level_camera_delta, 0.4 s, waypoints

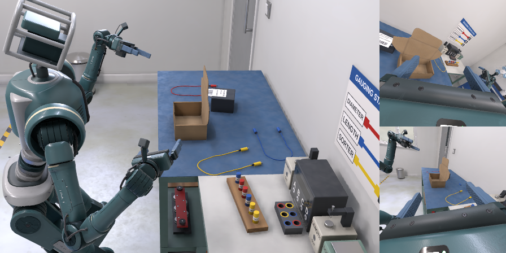R -69 754 1130, 25 7 97, 90 -37 -20, 110. L -187 678 1725, 88 19 -44, -33 -42 -84, 110. Base. Camera 1003, 1 51 86, 100 -2 0

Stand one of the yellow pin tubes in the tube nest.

R500500500 L500501500 B528442529
